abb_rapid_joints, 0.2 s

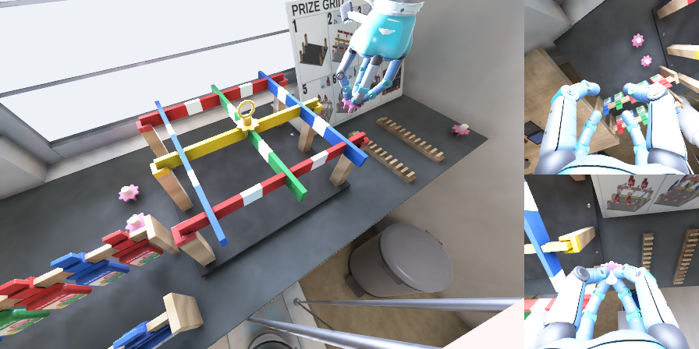R joints 75 69 -98 112 -97 60 8, 397 -310 917, -1 2 -100, -63 -77 -1, 10, tips 0 -12 122, 12 0 122, 0 11 122, -11 0 122. L joints 61 70 -61 121 -95 88 0, 385 284 1016, 0 0 -100, 45 -89 -1, 49, tips 0 31 123, 31 0 123, 0 -31 123, -31 0 123. Torso joints 535. Base. Head -20 54. Camera 144 -25 1119, 55 -20 -81, -34 -94 0
T_ROB_R: MoveAbsJ [75.0,69.3,-97.6,112.2,-96.6,59.8,8.4], vmax, fine, tool0;
T_ROB_R: g_MoveTo 9.5;
T_ROB_R: Set_thumb [0.0,-12.2,122.2];
T_ROB_R: Set_index [11.8,0.0,122.3];
T_ROB_R: Set_middle [0.0,10.7,122.4];
T_ROB_R: Set_ring [-11.1,0.0,122.4];
T_ROB_L: MoveAbsJ [61.4,69.7,-61.5,120.7,-94.7,87.7,-0.2], vmax, fine, tool0;
T_ROB_L: g_MoveTo 48.5;
T_ROB_L: Set_thumb [0.0,31.0,123.0];
T_ROB_L: Set_index [30.7,0.0,123.0];
T_ROB_L: Set_middle [0.0,-30.9,123.2];
T_ROB_L: Set_ring [-30.6,0.0,123.2];
Set_torso [534.7];
Set_base [0.0,0.0,0.0];
Set_head [-20.1,53.9];

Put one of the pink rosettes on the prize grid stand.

T_ROB_R: MoveAbsJ [79.4,64.9,-94.4,107.3,-90.7,64.9,5.6], vmax, fine, tool0;
T_ROB_R: g_MoveTo 0.0;
T_ROB_R: Set_thumb [0.0,2.6,113.3];
T_ROB_R: Set_index [-10.4,0.0,107.6];
T_ROB_R: Set_middle [0.0,-11.6,107.7];
T_ROB_R: Set_ring [11.7,0.0,107.6];
T_ROB_L: MoveAbsJ [61.4,69.7,-61.5,120.6,-94.7,87.6,-0.2], vmax, fine, tool0;
T_ROB_L: g_MoveTo 48.2;
T_ROB_L: Set_thumb [0.0,30.5,123.0];
T_ROB_L: Set_index [30.9,0.0,122.9];
T_ROB_L: Set_middle [0.0,-31.0,123.2];
T_ROB_L: Set_ring [-30.7,0.0,123.2];
